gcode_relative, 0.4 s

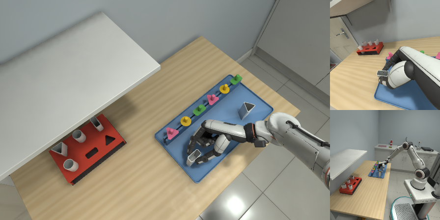R 496 -340 92, 21 74 -64, 96 -28 0, 8, tips 21 44 177, 22 84 179, 9 62 99, -14 58 88, -30 57 79. Base. Camera 464 -120 839, 26 -37 -89, -84 -55 -2

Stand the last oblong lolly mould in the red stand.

G91 G1 X52.6 Y43.9 Z28.0 A-0.1 B0.4 C0.0 S0.0
M100 (ring) -0.9 1.1 -1.5
